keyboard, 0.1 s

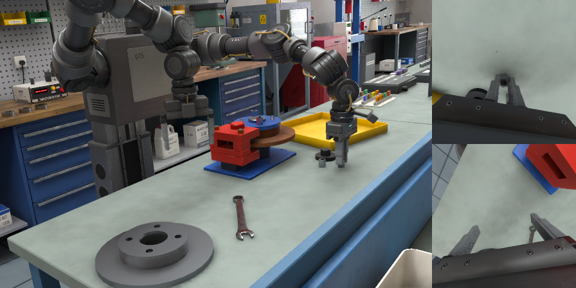R -95 319 1107, 0 100 0, 97 1 23, 110. L 345 436 1213, 0 100 0, -65 0 -76, 18. Base. Camera 459, -2 29 96, 100 7 0

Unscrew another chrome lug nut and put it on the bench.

L> f1 x8
